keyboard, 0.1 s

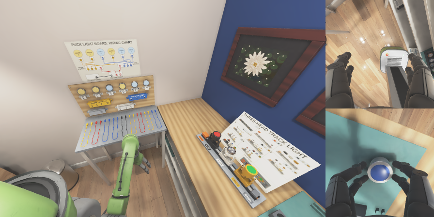R 669 755 -260, 0 100 0, -79 0 -61, 58, tips 19 -37 146, 18 37 147, -18 37 147, -18 -37 146. L -161 717 317, 0 100 0, 98 0 -22, 126, tips 18 74 147, 18 -74 147, -18 -74 147, -18 74 147. Base. Camera 795, 0 62 79, 100 0 0

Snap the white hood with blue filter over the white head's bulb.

R> x9
